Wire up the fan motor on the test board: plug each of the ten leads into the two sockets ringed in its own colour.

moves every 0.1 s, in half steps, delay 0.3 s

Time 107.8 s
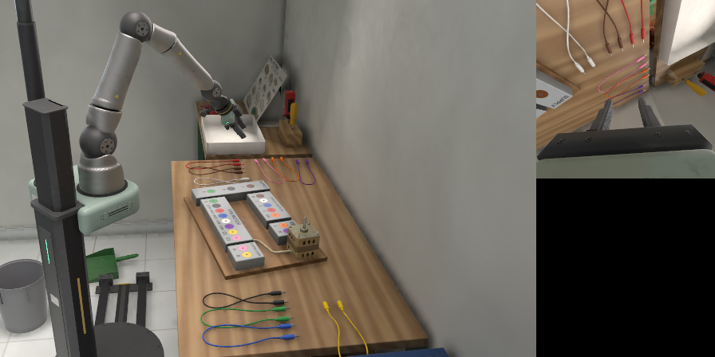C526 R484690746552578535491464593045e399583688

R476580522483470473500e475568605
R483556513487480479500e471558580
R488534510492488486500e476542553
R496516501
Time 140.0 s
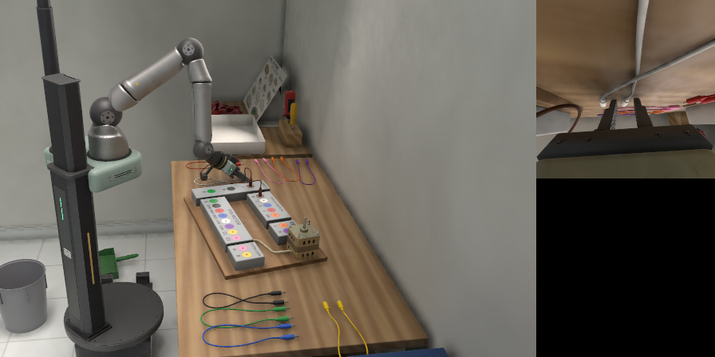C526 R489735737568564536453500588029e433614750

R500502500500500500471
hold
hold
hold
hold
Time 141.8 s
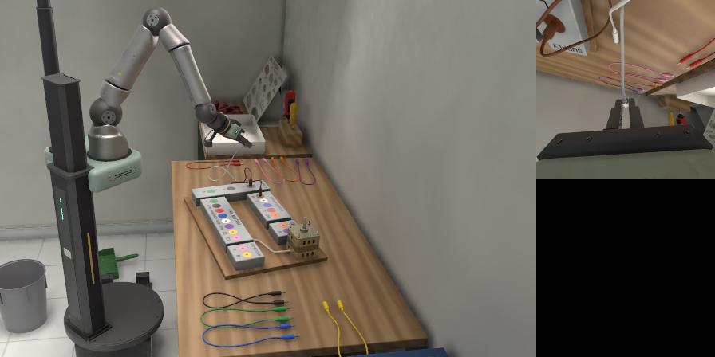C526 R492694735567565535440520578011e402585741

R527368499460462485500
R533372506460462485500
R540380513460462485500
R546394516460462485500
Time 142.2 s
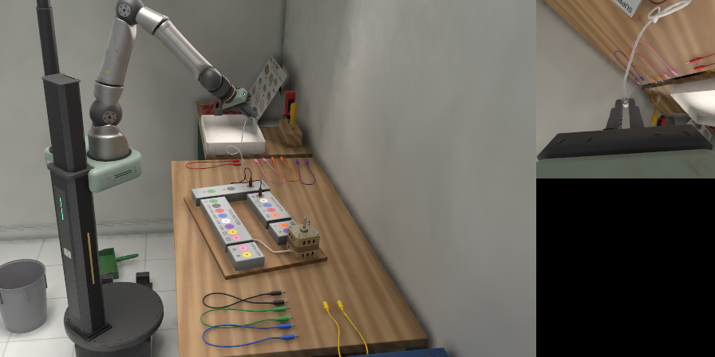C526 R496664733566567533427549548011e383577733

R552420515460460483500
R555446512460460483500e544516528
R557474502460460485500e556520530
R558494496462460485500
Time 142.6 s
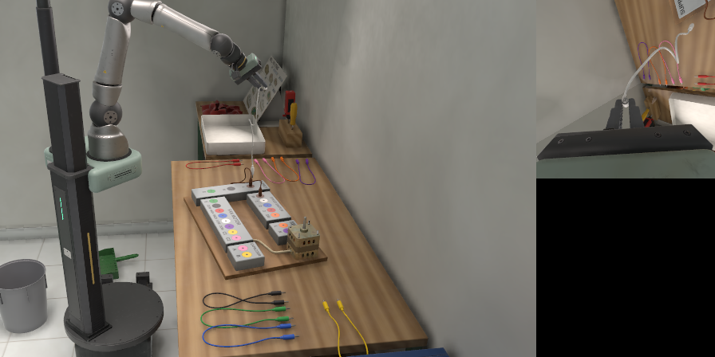C526 R503640734565569532425565514011e380576733

R561504490462460485500
R561508486462462485500
R561508486462460485500
R560508484462460485500
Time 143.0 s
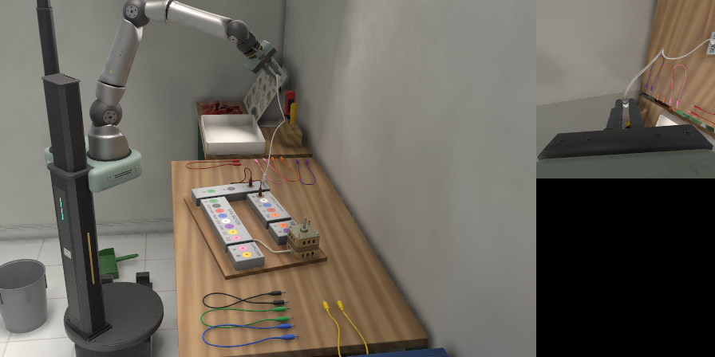C526 R517630736563571530438570465011e392580738

R554508479462460485500
R549508474462460485500
R540512466464460486500
R532520459464458488500
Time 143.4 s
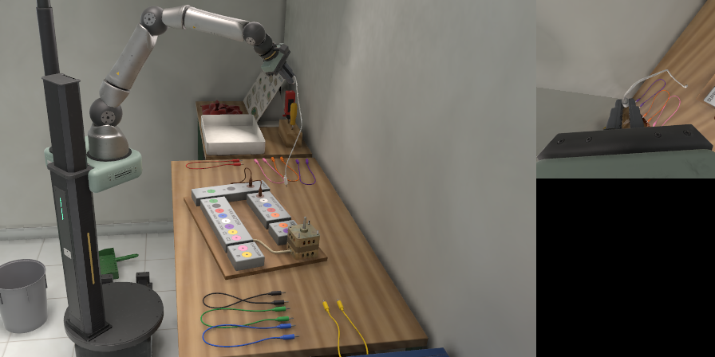C526 R530632733562573528462560430011e406587739

R521540459464458488500
R517564462464458488500
R508590467464460488500
R499610469466462488500
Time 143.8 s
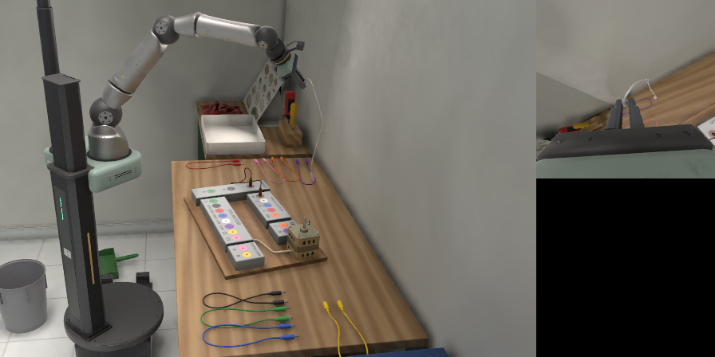C526 R539635726561575526493538408011e416594734

R485616467473470491500
R474614461481478495500e505504481
R460606450487486496500e503502474
R450598438492492499500e498500463
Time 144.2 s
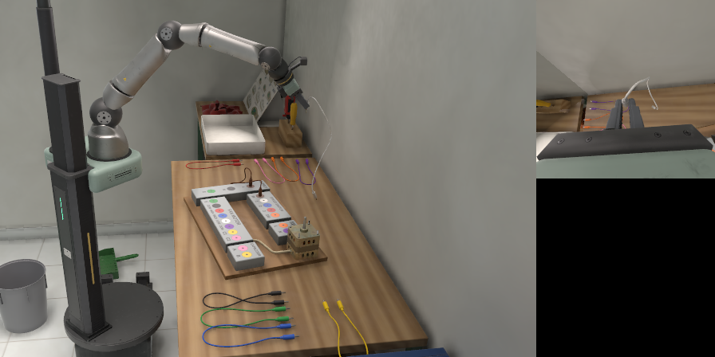C526 R541654718560576525525512404011e420596730

R442586427e496498455
R437580420e494500450
R433572417e493502446
R432564415e493504446
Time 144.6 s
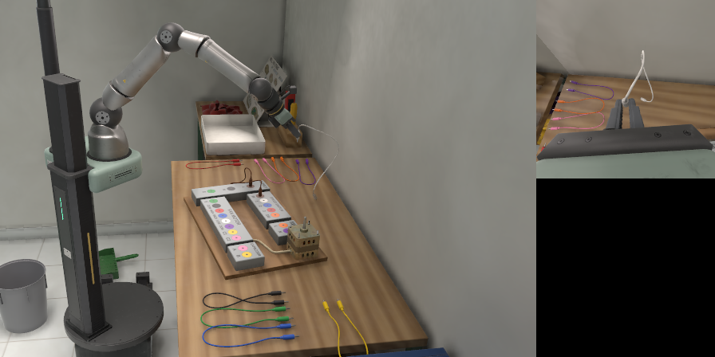C526 R533678707560576524536500407011e421597724

R434566415e499510445
R440570425e505518446
R454568439e510522453
R465562457e513524462
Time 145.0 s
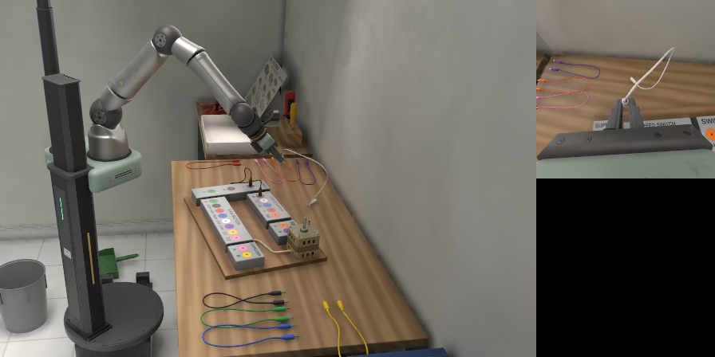C526 R519694688560577524537500407011e419597712

R480548474
R488532486
R495514495
hold
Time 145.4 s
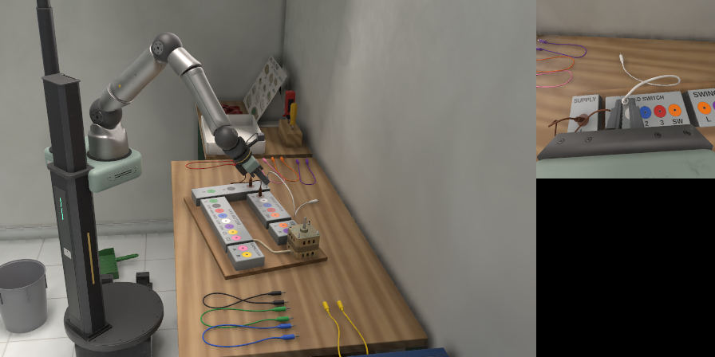C526 R508709675560577524537500407011e421602701

hold
hold
hold
hold
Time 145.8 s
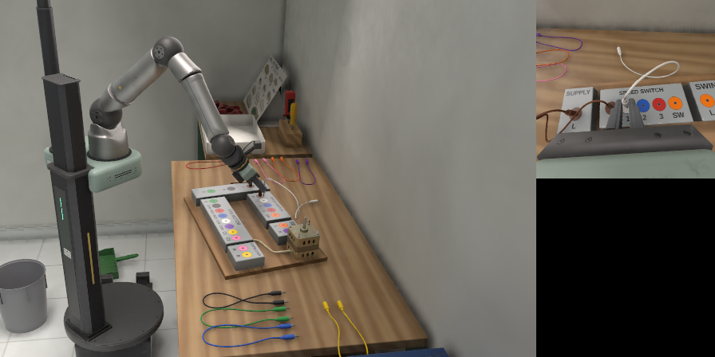C526 R506713673560577524537500407011e422604699

R502514498
R502526498
R500528498
R498522500
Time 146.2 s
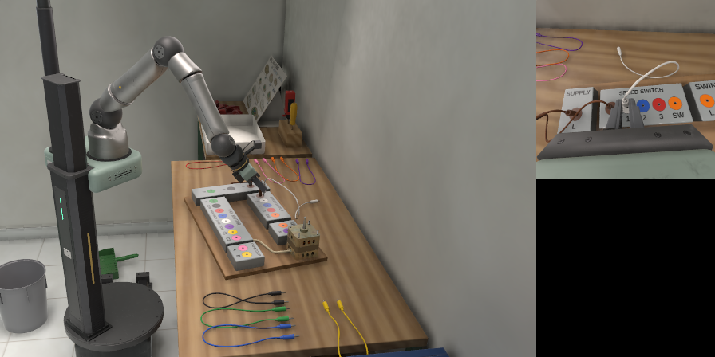C526 R507713673560577524537500407011e422604699

R500512500
hold
hold
R502510500
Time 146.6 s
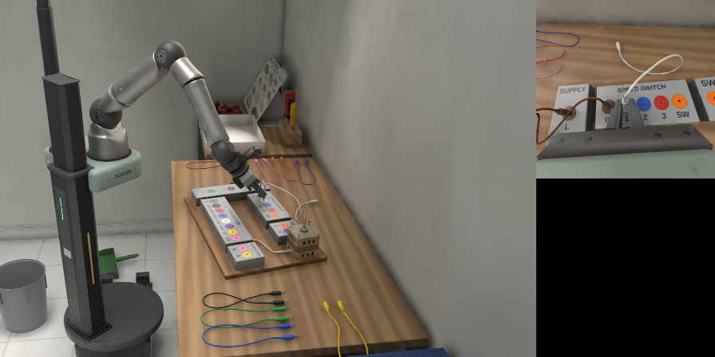C526 R507718673560577524537500407011e424606697

R502516500
R502522500
R502524500
R502530500
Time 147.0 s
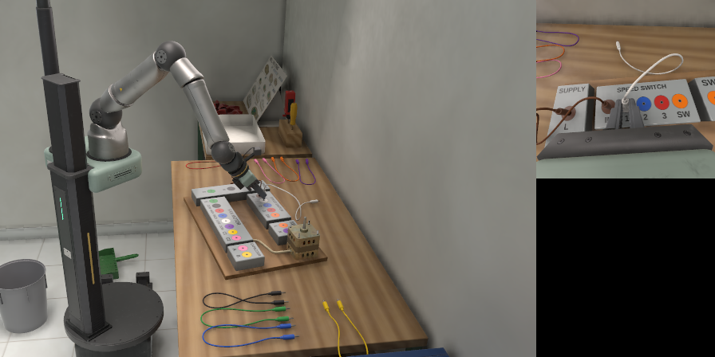C526 R507719673560577524537500407011e425607697

R502530500
R500526500
R500524500499500504500
R502512500
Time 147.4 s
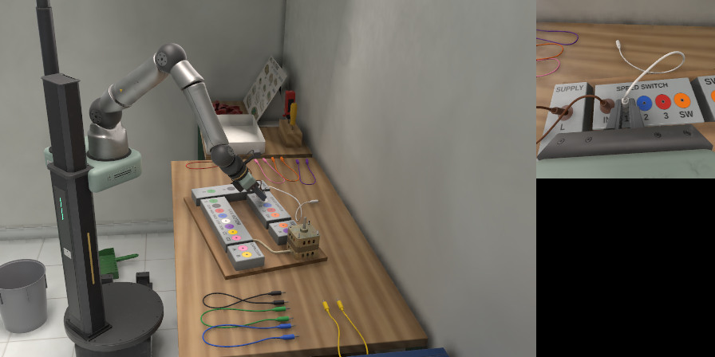C526 R507721673561576524537500407011e425608696

R502500500
R500498500
hold
hold
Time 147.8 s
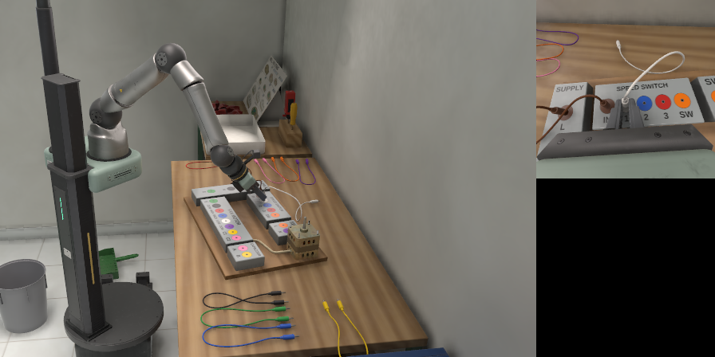C526 R507721673561576524537500407011e425608695

R500500500500500500512
hold
hold
hold
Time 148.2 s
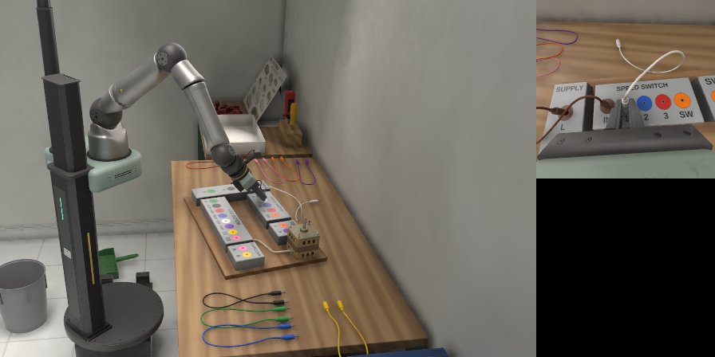C526 R507721673560576524537500407011e425608696

R494490497
R487474494
R479454492
R475436490
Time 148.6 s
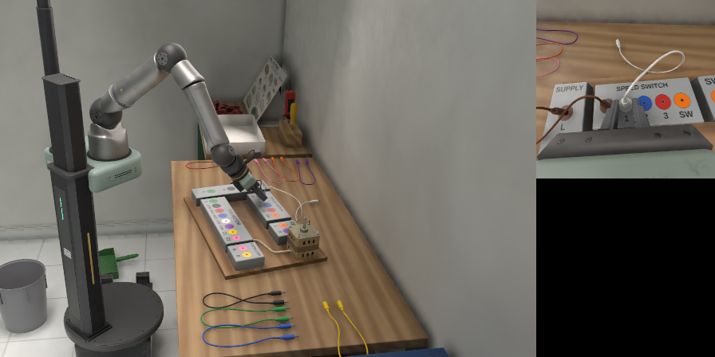C526 R507721673560576524537500407023e425608696

R477422492502504500500
R485416495508508503500
R498428500515518505500
R511446506523528508500
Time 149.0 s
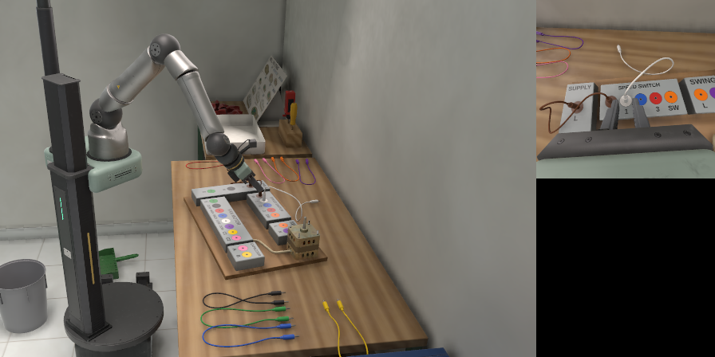C526 R502709671560576524536500407023e420602698

R523468510533536510500
R528486515540544513500
R530498513544550514500
R532500516544550514500
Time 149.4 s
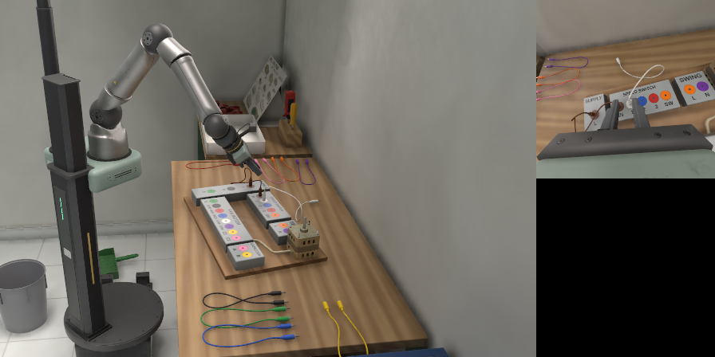C526 R502694671561576524520515403023e413594703

R532500516546550516500
R534500516546550516500
R532500516546550514500
R532500514546550514500
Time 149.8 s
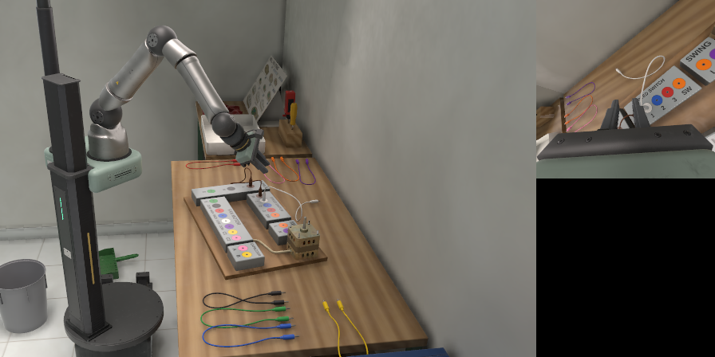C526 R509694674562574527482547413023e416596705

R532500516546550516500
R531500518546550518503
R532500516548550517500
R532500516548548517500
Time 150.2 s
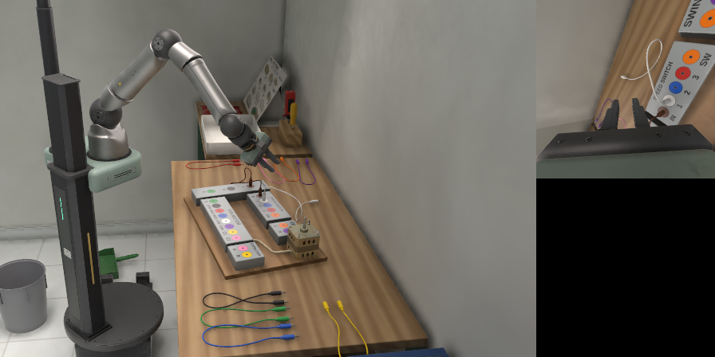C526 R516694678564572529447568448023e420599707

R532502516548548517500
R532500516548548517500
R532500516549546519500
R532500516549546519500
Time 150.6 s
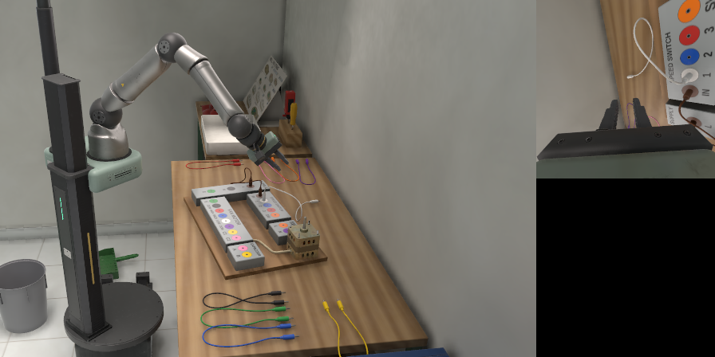C526 R524693682565570530428569498026e424602709

R532500514548546518500
R532500514548546518500
R532502516549546519500
R532508516548544518500
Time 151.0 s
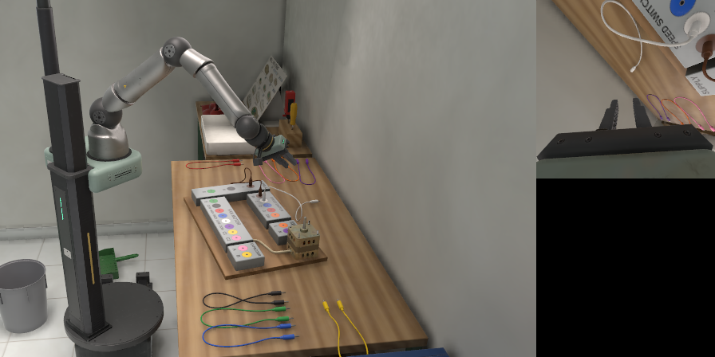C526 R531694685566567532427549547026e428606710

R532522516540536515500
R530540515532528512500
R530564515523520508500
R530580513513512504500e537556498
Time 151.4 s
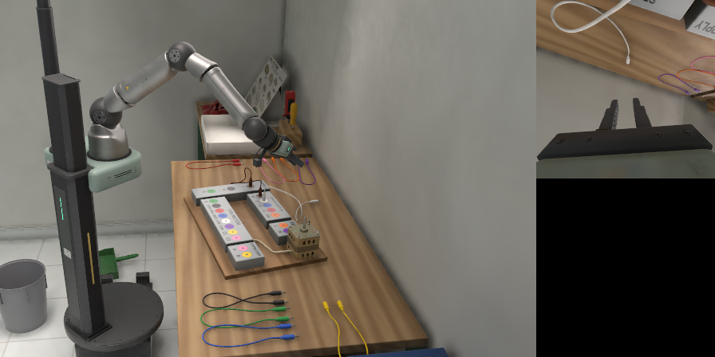C526 R537694688568565533442520579026e432610711

R527582511506506503500
R521574510
R513556506
R508536503
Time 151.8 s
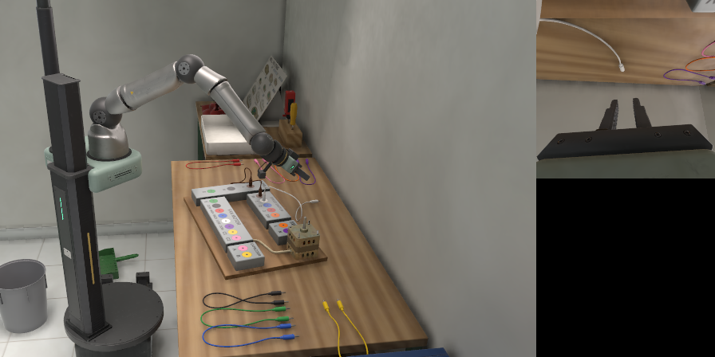C526 R544710692569564534455500589026e439620710

R504516503
hold
hold
hold
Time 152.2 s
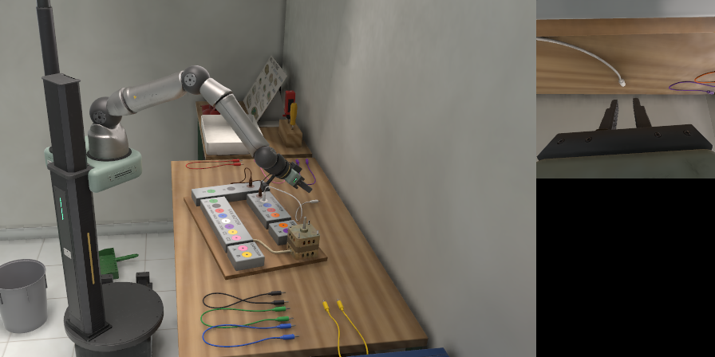C526 R547721693569564534456500590026e443629709

R506508501498500502500
R513520504497500506500
R521536506496500510500
R527544507494500511500
R527546507494500509500
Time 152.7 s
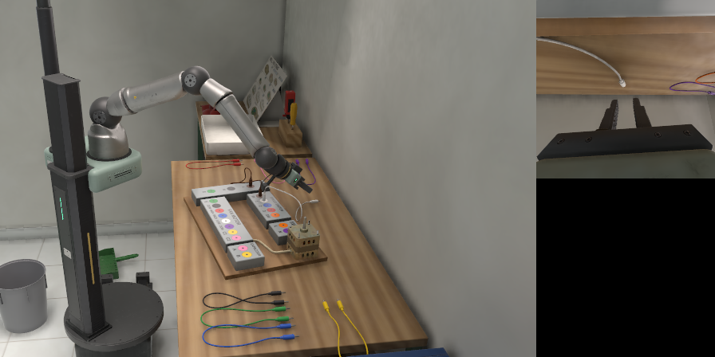C526 R548721693568565534456500590026e444630709

R523540508
R513528504500500502500
R506516501
R502508500
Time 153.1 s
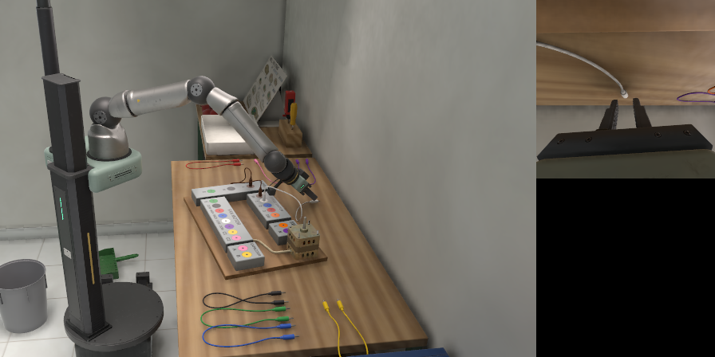C526 R553730695563571532455500589026e448640711

hold
hold
R500498500500500500474
hold
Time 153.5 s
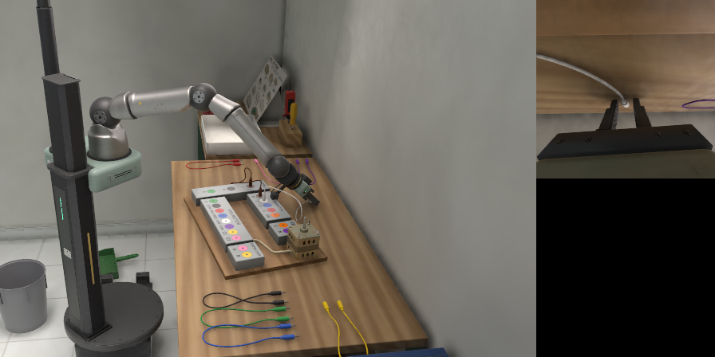C526 R555735696562571531455500589026e450645711

R500500500
hold
hold
hold
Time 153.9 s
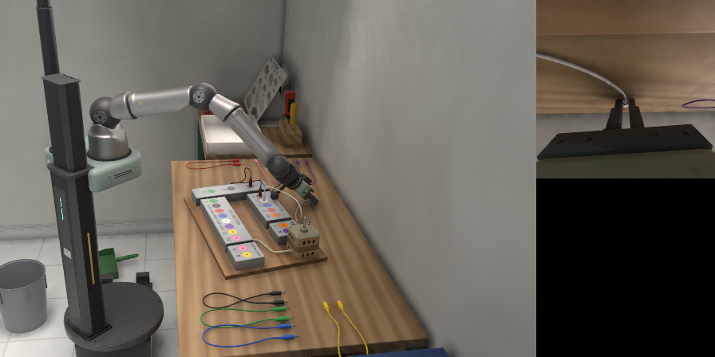C526 R555735696563571531455500589011e450645711

R500488500
R498474502498500500500
R486456510494494497500
R475444518489488496500
R460432530481480493500
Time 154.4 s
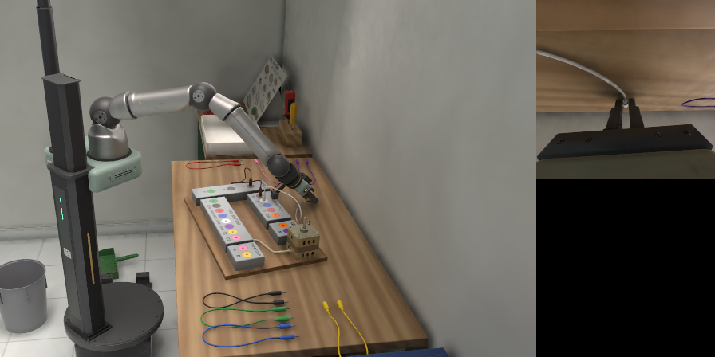C526 R555733696563571531455500589011e449644711

R446428543475472490500e461406540
R430430553470466487500
R420438561464460486500
R416440562462458485500
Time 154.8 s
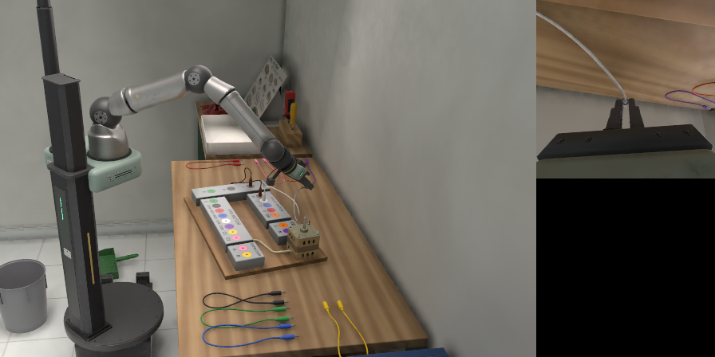C526 R548720701563572530446513583011e445630715

R416440564462456485500
R416440564462456485500
R417442558462456485500
R414448542462456485500
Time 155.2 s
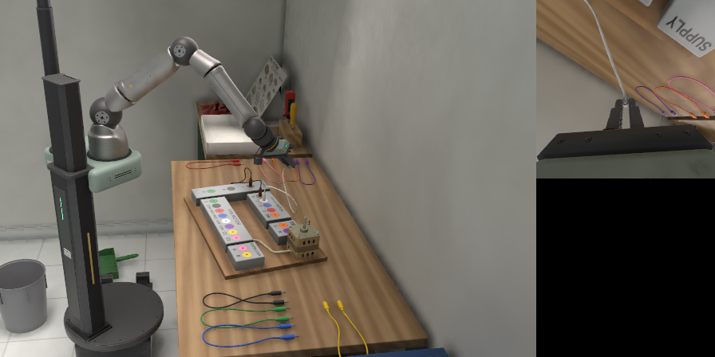C526 R531705714563572529428540557011e432608724

R411458523462456485500
R410470494462458485500
R408482470462456485500
R406492447462456485500
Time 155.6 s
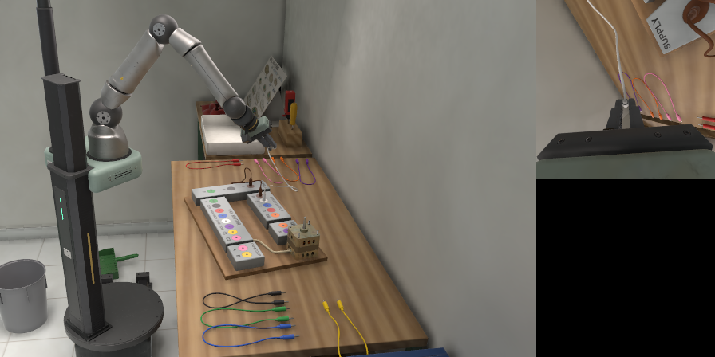C526 R512693724562573529422560516011e414591729

R404498432462456487500
R403502426462456487500
R404502422462456485500
R408502421464456488500
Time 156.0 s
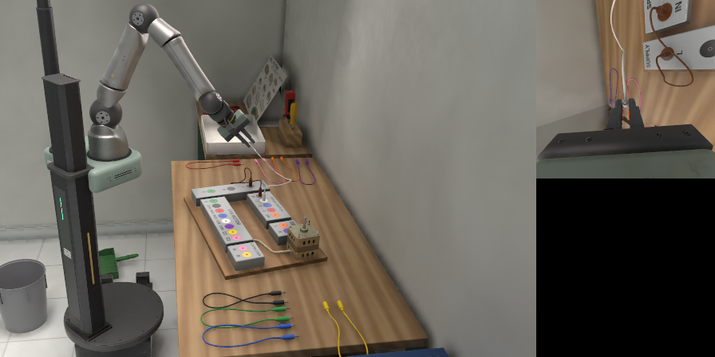C526 R491690717561574527431567472011e398582726

R418502421464456488500
R442506415462456487500
R464508404462456487500
R492512395464456488500
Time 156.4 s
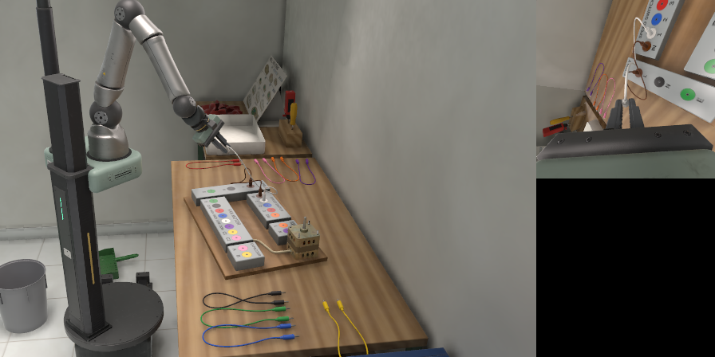C526 R470690700560575526454560434011e387578721

R513514389464456486500
R528516385464456486500
R533516384464458488500
R532518388464460488500
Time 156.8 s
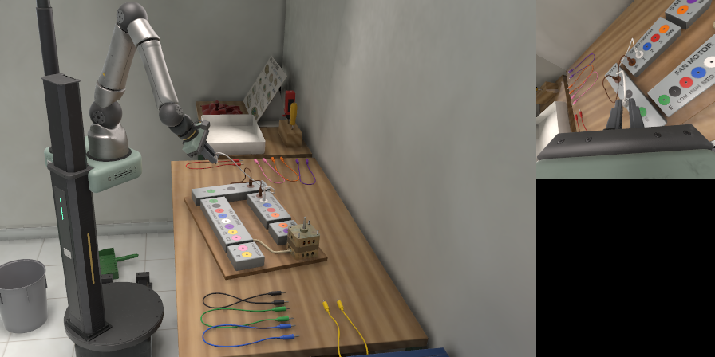C526 R464692678559576525487540409011e390580714

R531526394468462488500
R529540404473468489500
R525556417481478493500
R519562440489488494500
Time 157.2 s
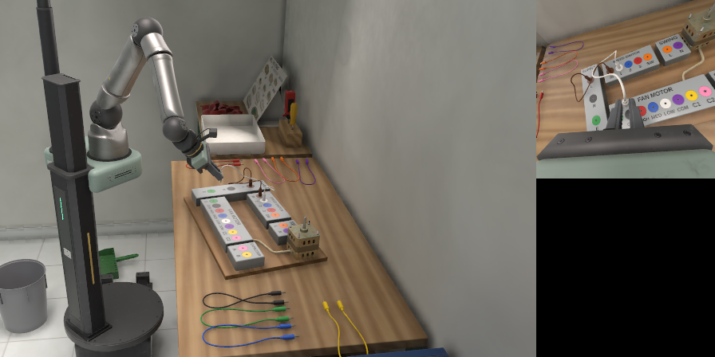C526 R471696653559577524521514403011e405589702

R513560460492494497500
R508546477
R504532489
R501516496
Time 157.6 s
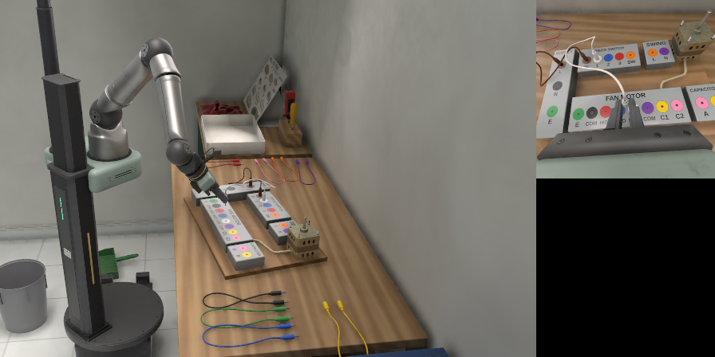C526 R476708637559577524536501407011e415603688

hold
hold
hold
hold
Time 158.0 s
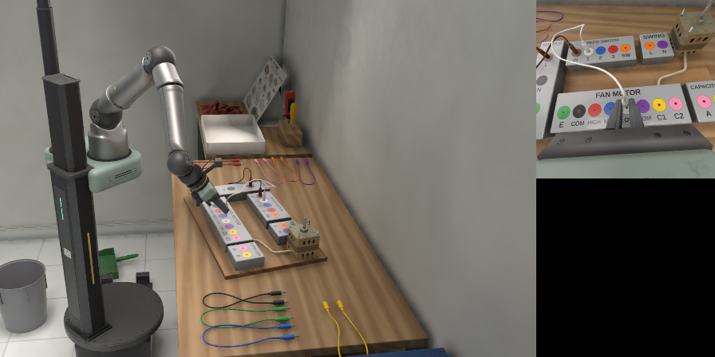C526 R477714634559578523537500407011e418608684

R500512500
R498524498
R498526498
R500520500
R500512500
hold
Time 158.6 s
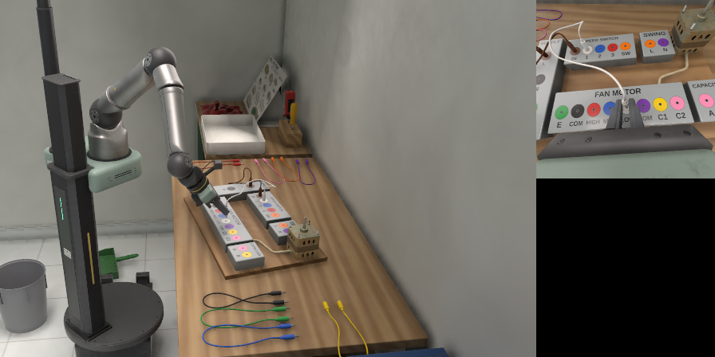C526 R477716634559578523537500407011e419609683

hold
hold
R502512500
R502520500
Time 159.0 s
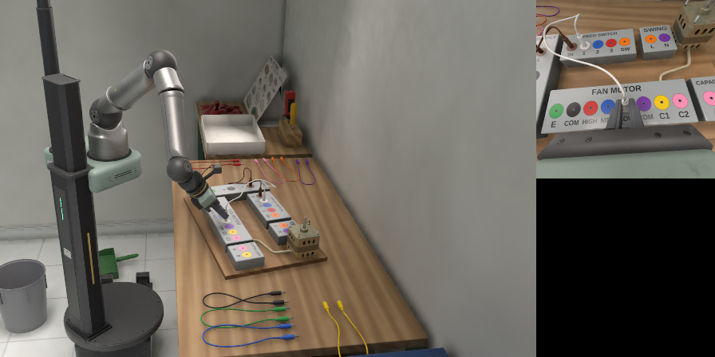C526 R476719634559577523536500407011e419611682

R502526500
R502528500
R500522500
R500520500
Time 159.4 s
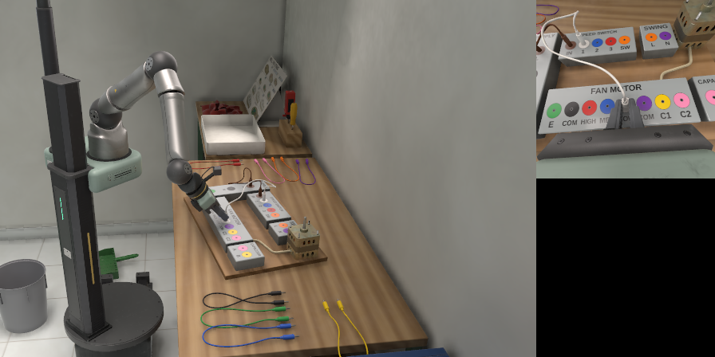C526 R476721634559577523537500407011e420612681

R500510500
R500498500
R500496500
hold
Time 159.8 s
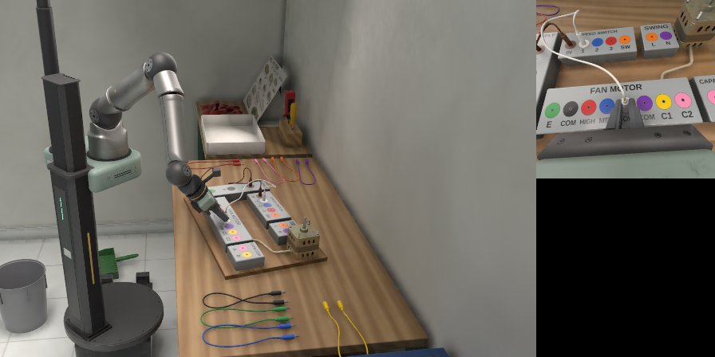C526 R476722634560577523537500407011e420613680

hold
R500498500500500500512
Re506504503
R500500500
R500500500
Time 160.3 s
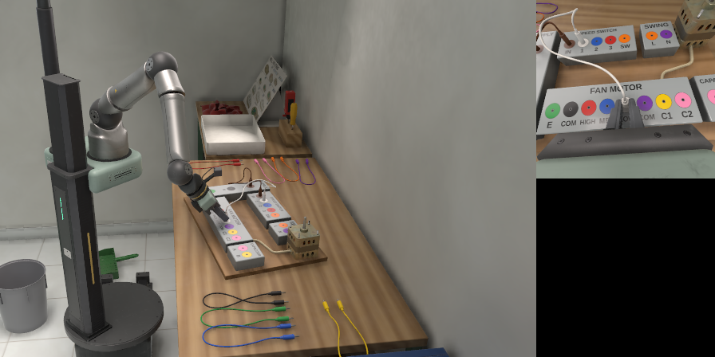C526 R477722634559578523536500407011e420612681

R492490497
R485476493
R479454492
R477432492
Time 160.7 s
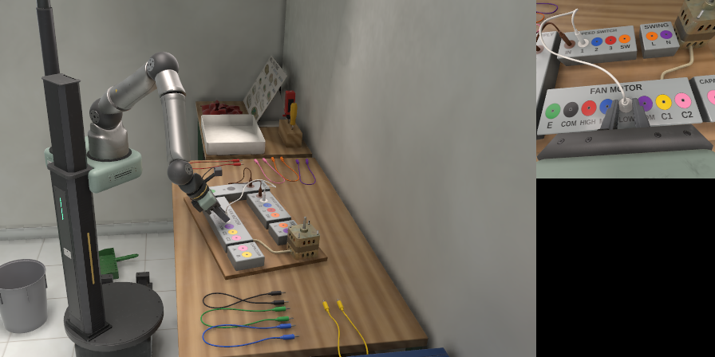C526 R477721634559578523537500407023e421612682

R477408492
R481392493
R487398496
R494414497
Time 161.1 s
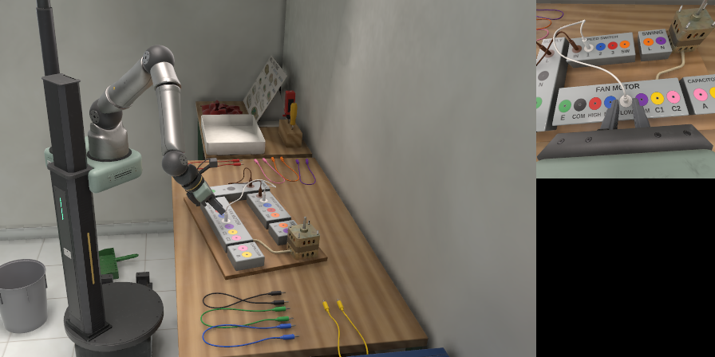C526 R473711633559578523536500407023e416606684

R498438498
R498462500
R500484500
hold
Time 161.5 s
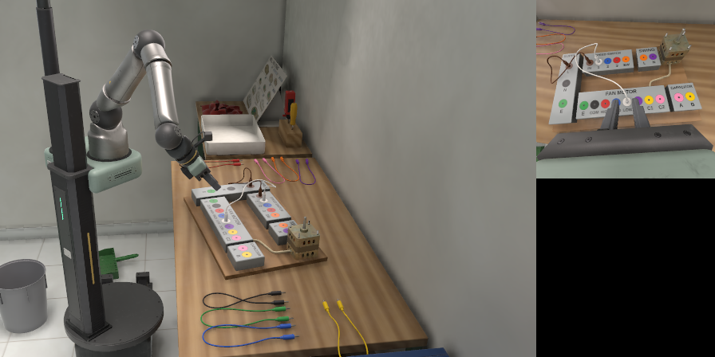C526 R469690631559578523536500407023e408596690

R500500500
R500500500
B499499500
B496495500
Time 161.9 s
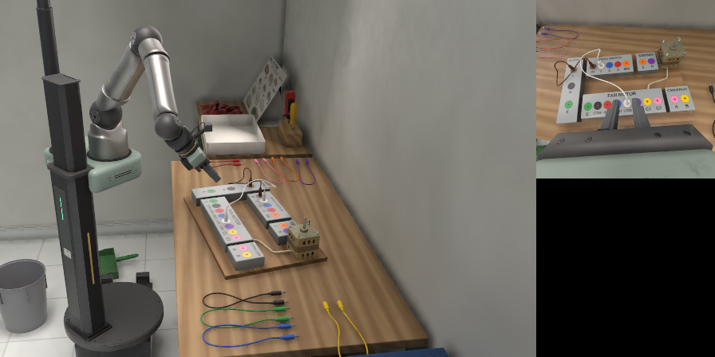C526 R469684631559578523536500407023e406595691

B491488500
B483481500
B476474500
B471466500
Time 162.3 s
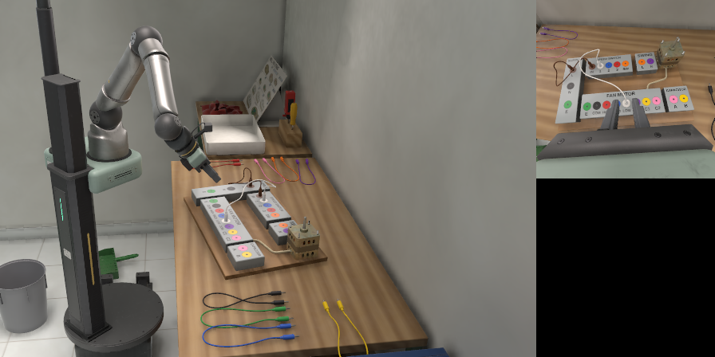C526 R470684630559578523536500407023e407595690

B466460499
B462456499
B459453500
B457451500
